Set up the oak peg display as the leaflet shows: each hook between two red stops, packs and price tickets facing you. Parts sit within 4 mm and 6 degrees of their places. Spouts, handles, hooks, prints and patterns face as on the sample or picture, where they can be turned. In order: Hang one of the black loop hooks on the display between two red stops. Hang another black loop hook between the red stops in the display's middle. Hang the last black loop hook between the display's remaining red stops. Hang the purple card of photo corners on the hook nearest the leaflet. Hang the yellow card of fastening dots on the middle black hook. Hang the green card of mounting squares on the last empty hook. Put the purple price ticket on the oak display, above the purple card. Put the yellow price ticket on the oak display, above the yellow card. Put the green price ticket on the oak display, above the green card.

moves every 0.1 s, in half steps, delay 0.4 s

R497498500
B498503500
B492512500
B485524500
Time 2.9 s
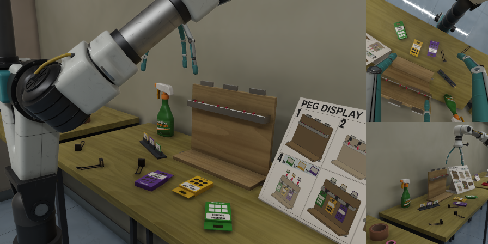C516 R489525499500600500436500576175t500404700i583548700m417548700e510470412

B478535500
B472544500
B468550501
B467551501
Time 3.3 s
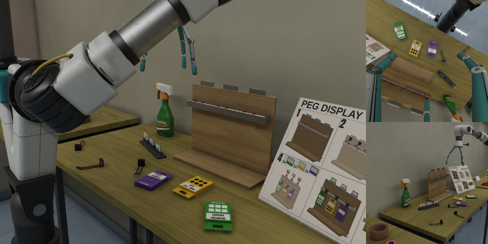C516 R486526499499600501436499577175t500404700i583548700m417548700e504470414

R497498500 B467549500
B469545500
B474539500
B480530500
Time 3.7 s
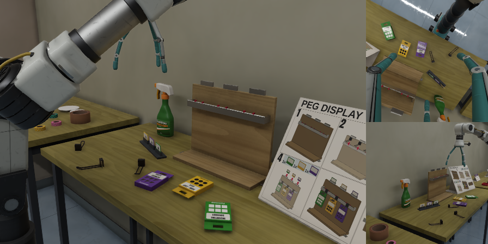C516 R459525509500600500435500576175t500404700i583548700m417548700e480469424

B487520500
B494509501
hold
hold
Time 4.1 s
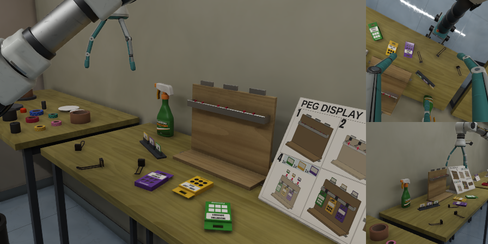C516 R440525515500600500435500576175t500404700i583548700m417548700e464470426

hold
hold
hold
hold
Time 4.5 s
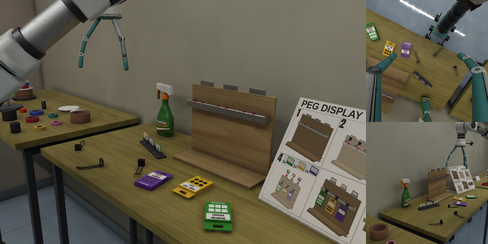C516 R437525515500600500435500576175t500404700i583548700m417548700e458471427

hold
hold
hold
hold
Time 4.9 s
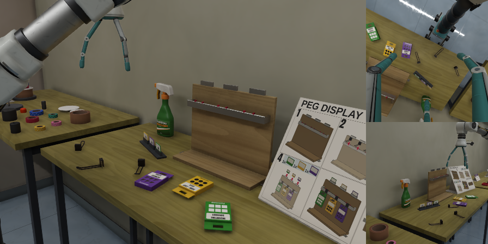C516 R437525515500600500435499576175t500404700i583548700m417548700e458470428

R501514501501506499500t500502500i498499500m502499500
R508532503503510500500t500508500i493496500m507496500
R513546504504514501500t500512500i490494500m510494500
R517552506504516501500t500511500i490494500m510494500
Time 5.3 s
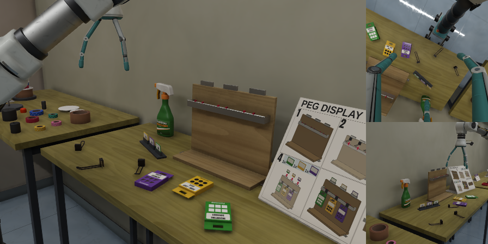C516 R437525515500600500435500576175t500404700i583548700m417548700e458470429

R517554506506518500500t500511500i491495500m509495500
R514554506506520500500t500511500i490495500m510495500e516520485
R514554506506520500500t500511500i491495500m509495500e514520483
R514554506506518500500t500511500i491494500m509495500e516520485
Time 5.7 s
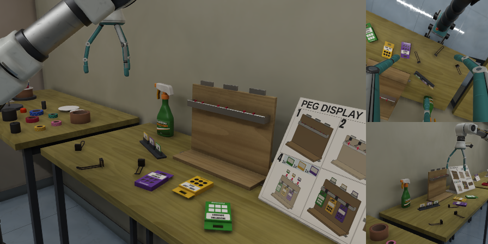C516 R439532516499600502441498581155t500416700i573542700m427542700e460473427

R514554506504518501500t500511500i491494500m509494500e517524486
R514554506504520501500t500511500i490494500m509494500e517524486
R514554506504520501500t500511500i490495500m510494500e516524487
R514554506506520500500t500511500i490495500m510495500
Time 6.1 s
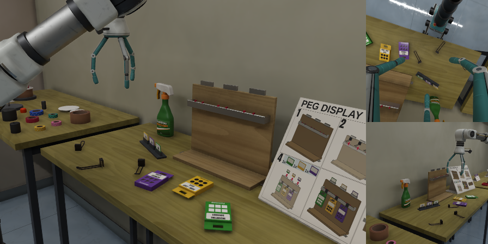C516 R442540517500600505449496586132t500428700i562536700m438536700e462476425

R514554506506520500500t500511500i490494500m510495500
R514554506506520500500t500512500i490494500m510494500
R513554507506518500500t500512500i490494500m510494500
R511554506504518501500t500512500i490494500m510494500
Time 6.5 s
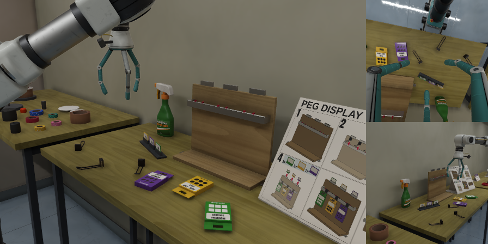C516 R445551518499600508461493592100t500445700i549528700m451528700e465480424

R513554507504518501500t500512500i489494500m511494500e513522490
R513554507504518501500t500512500i489494500m511494500
R511554506504518501500t500511500i489494500m511494500
R511554506504518501500t500506500i495497500m505497500
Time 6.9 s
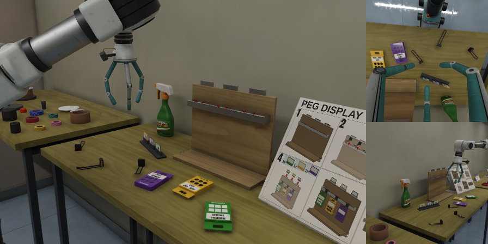C516 R448560520500599511471490595070t500460700i536521700m463521700e467484423

R513554507504518501500t500503500i496497500m505497500
R513556507504518501500t500508498i491495498m509495498
R513554507504516501500t500501500i498499500m502499500
R511556506504516501500e511524497
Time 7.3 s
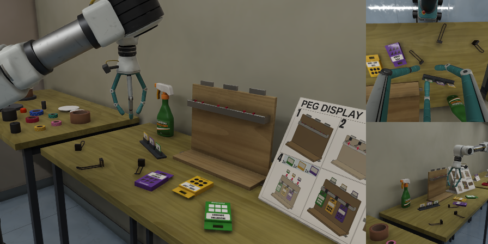C516 R451569521500599513480488597043t500473700i525514700m475515700e469487423

R511554506504514501500t500496501
R511554506504514501500
R510556507504512501500
R511556506503512500500
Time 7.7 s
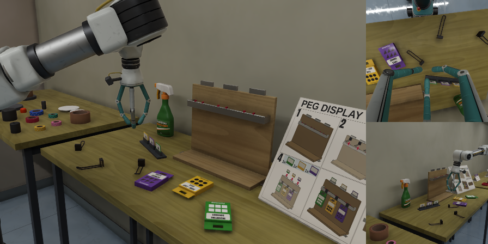C516 R454580522500599515491485599035t500476700i520512699m480512699e471492423

R510556507503510500500
R508554506503510500500
R507556504503510500500e507524504
R507554504503508500500e507526504
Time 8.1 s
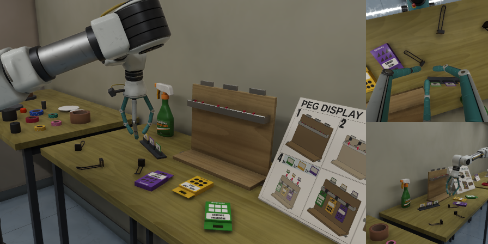C516 R456588523500599517498483599037t500475700i521512700m478513700e473495423

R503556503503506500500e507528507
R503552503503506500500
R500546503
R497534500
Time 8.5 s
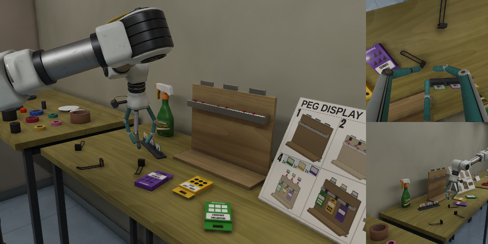C516 R458598524501598518504482598037t500475700i521512700m478513700e474500425

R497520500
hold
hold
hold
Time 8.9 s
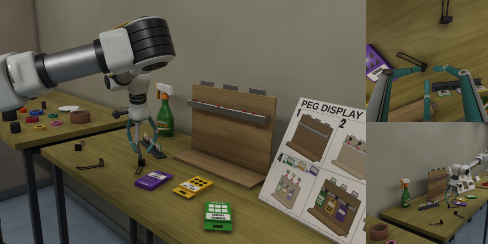C516 R459607525501598519507481598037t500475700i521512700m478513700e476505426

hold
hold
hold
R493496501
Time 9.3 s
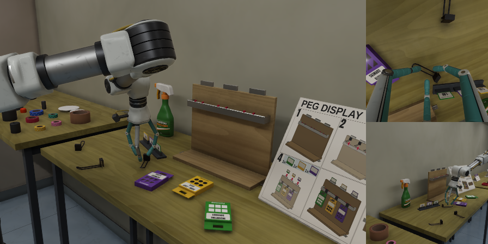C516 R459608525501598519507481598037t500475700i521512700m478513700e476506426

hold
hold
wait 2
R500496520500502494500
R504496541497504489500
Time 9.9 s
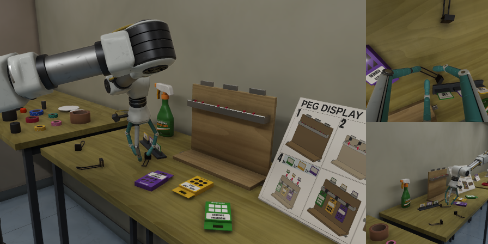C516 R458608525501598519507481598037t500475700i521512700m478513700e476506426

R507498561497504483500
R511498571497506480500
R509500567499504482500e483492573
R508500557500504483500
R505500542500504486500
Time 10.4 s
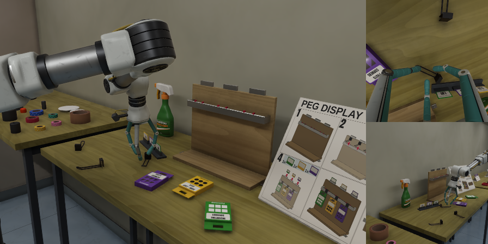C516 R459608527504598519508481598037t500475700i521512700m478513700e475506430

R503500531
R501500518500502494500
hold
R497498503
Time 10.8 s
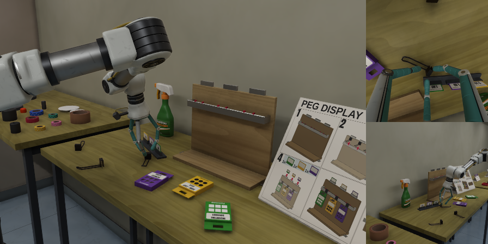C516 R462608538514597517508482598037t500475700i521512700m478513700e472504443

hold
hold
R497508500
R496520499
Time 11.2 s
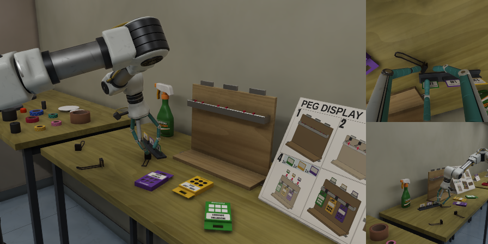C516 R463609542519597517509481598037t500475700i521512700m478513700e471504448

R496532499
R497534500t500503500i497498500m503498500
R497528500t500506500i495497500m505497500
R497520500
Rt500506500i495497500m505497500
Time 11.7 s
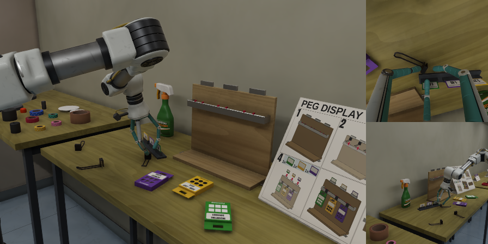C516 R463611542519597517509481598037t500475700i521512700m478513700e471506448

Rt500505500i495497500m505497500
Rt500505500i495497500m505497500
Rt500505500i495497500m505497500
Rt500499500i495497500m501499500
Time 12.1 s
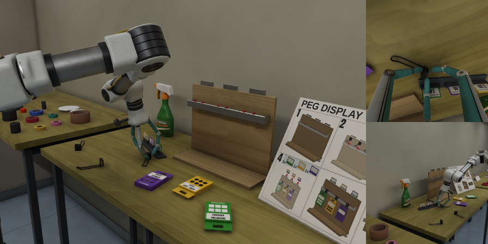C516 R463615542519597517509481598026t500481699i517510700m483510700e472508449

Rt500503499i496497498m504497498
Rt500504498i495496497m505496497
Rt500505499m505496498
R497488500i497497499
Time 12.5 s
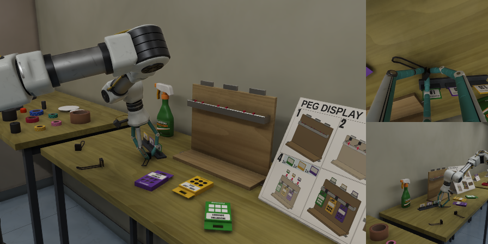C516 R463616542519597517509481598016t500485700i512507700m488508700e472508449

R500464500m503496499
R510434493500504500500e497460475
R527406479500510500500
R545392466500514500500i498496499m501496499
R564390454499518501500
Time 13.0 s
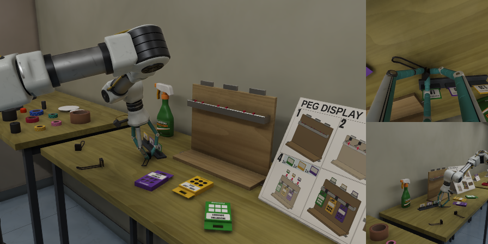C516 R463615542519597517509481598013t500485699i510507699m490507699e472508449

R574394447497520503500i496497498m504497498e500454426
R580398441497524503500
R584402440499526501500
R588406438497528500500
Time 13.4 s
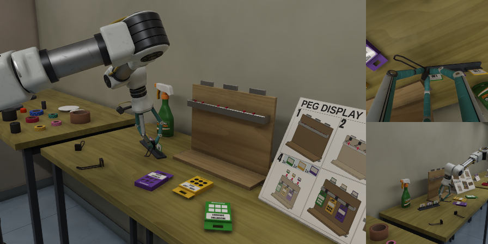C516 R470598537520597516516481597013t500485700i510506699m490506699e472499440

R591410438497528500500i498497499m502498499e496476445
R592412440497530500500e493476453
R592414440497530500500e493480459
R597418438497530500500e493484465
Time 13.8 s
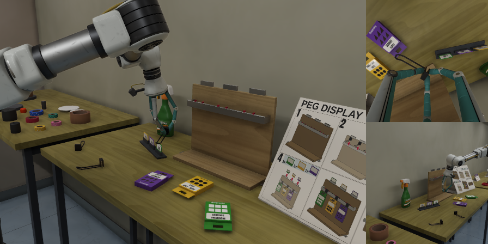C516 R484582527520597512530482594012t500485700i508506698m491506698e471493428

R599422438497530500500e493486473
R604424440499530499500i499496500m501497500
R606428443497528497500
R609434446497528497500
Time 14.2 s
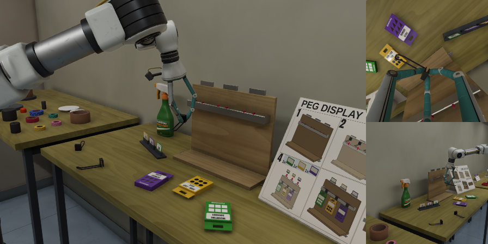C516 R501568516521597507545483588012t500485700i508506698m491506698e470489420

R613442450497526497500e500500514
R616452456499522499500e501502530
R612468465499518499500
R603486479500514497500
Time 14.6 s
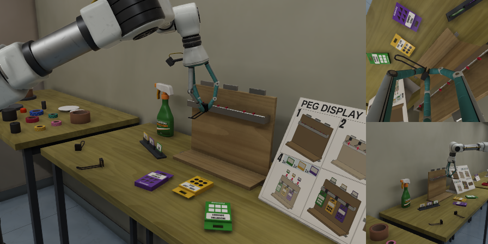C516 R519556506522597503559484579012t500485700i509506699m491506699e469488418

R588504495500510497500
R571518509500508497500
R549522516
R531522517
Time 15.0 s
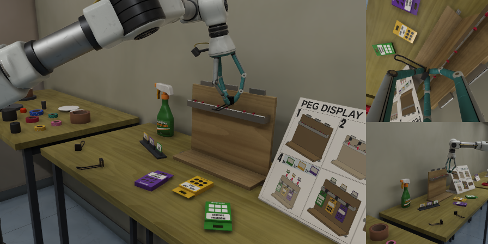C516 R537550500522598500567485572012t500485700i509506699m491506699e469488422

R515516513499502499500
hold
R499502504500500497500t500506498m500496499
R497498500500500497500
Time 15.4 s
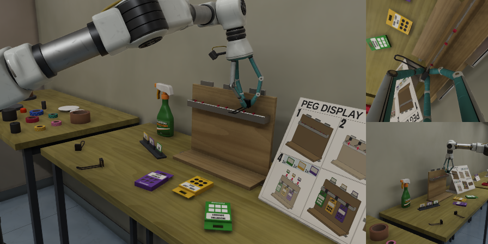C516 R549554501522597499571484569012t500485700i509506699m491506699e471493434

hold
hold
R496500501503498503500
R497504500504494504500
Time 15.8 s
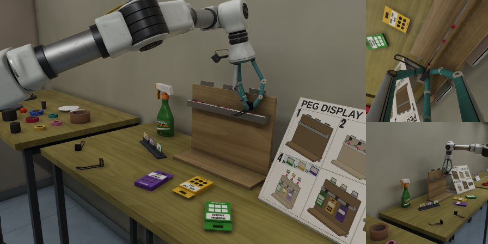C516 R551555502523597498571484569012t500485700i509506699m490506699e471494435

R497510500
R497516500
R496520501
R496522501e504510507
hold
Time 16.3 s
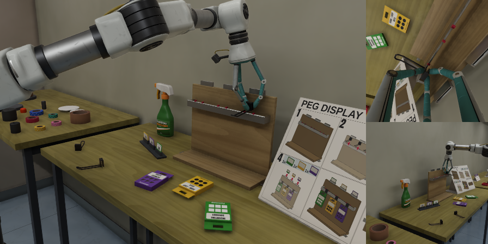C516 R551556502522598500570484570012t500485700i509506699m490506699e471495435

R496506501500500500500
R496500501
hold
hold
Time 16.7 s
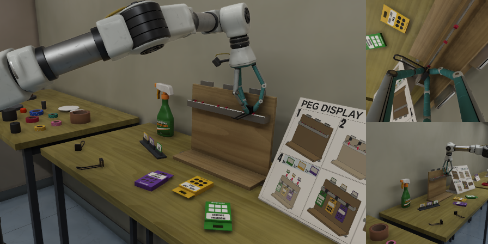C516 R551560502521598501569484570012t500485699i509506699m490506699e472496434

hold
R496506501
R496516501503500497500
R497522500
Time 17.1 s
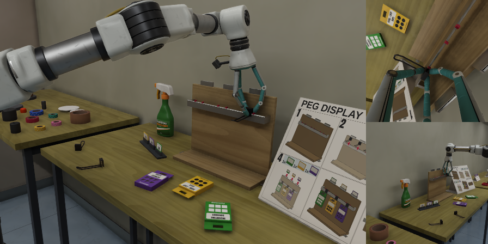C516 R551560502521598501569484570012t500485699i509506699m490506699e472496435

R496518499504500496500t500504499i499497499m501498500
R496510499t500501500i500499500m500499500
Rt500499500i501500500m499500500
Rt500499500i501501500
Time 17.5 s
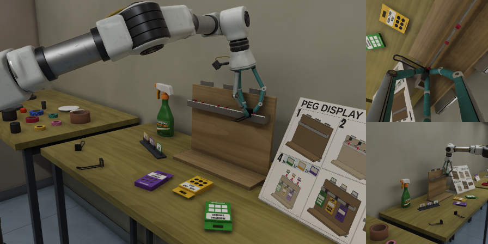C516 R551562503522598501569484570012t500485699i509506699m490506699e472497434

Rt500498500i502501500m498501500
Rt500497500i503501500m497501500
Rt500494500i507503500m494503500
Rt500494500i507503500m494503500
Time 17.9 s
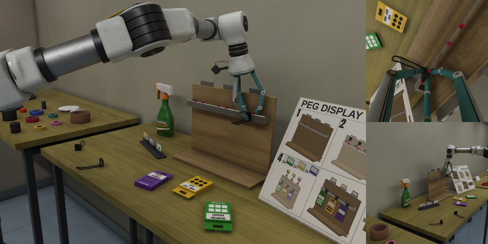C516 R551564503523597503569481570014t500483700i509507699m490507699e473497431

Rt500495500
hold
hold
hold
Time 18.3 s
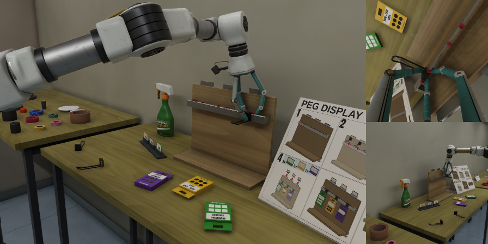C516 R551564503523597503569481570026t500478699i515509699m484509699e473497431

R496474499t500495500i504502500m496502500
R492448500t500494500
R467424504500502500500t500497500
R436416509t500502500e485456490
R404428516499504501500e482450479
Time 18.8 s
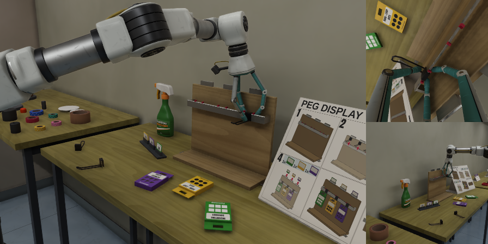C516 R551564503523597503569481570030t500476699i518510700m482510699e473497431

R378448522497504503500e482454473
R364472527496504504500t500501500e485464476
R360490532496504504500e487470482
R360502534496504504500e487476490
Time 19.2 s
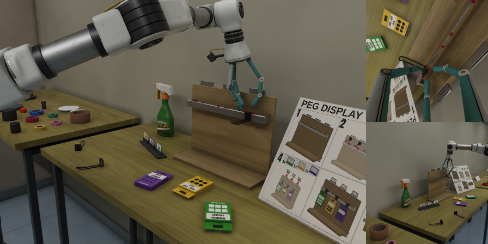C516 R543551504523597503570481569038t500474699i521512700m479512699e470490429

R360510537496504504500e489480500
R360518540496504504500e490482513
R363524543496504507500e489484523
R365530546496504507500
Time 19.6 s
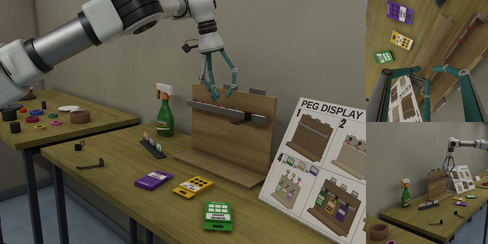C516 R521549509522598500572484568037t500475699i521512700m479512699e467484425

R368534549496504507500
R370538550496506507500
R371540551494506506500e484492558
R371542554494504506500e481492566
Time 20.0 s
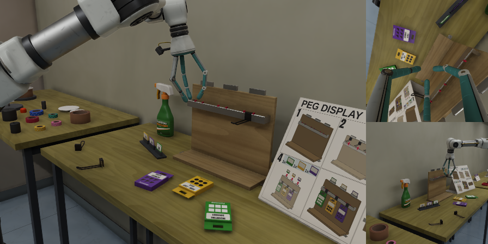C516 R501552515520598497573487567037t500475699i521512700m479512699e465481426

R372542556494504506500e478494572
R372544556496504507500e478502575
R375546556496504507500e475506578
R374546557496504507500e471508582
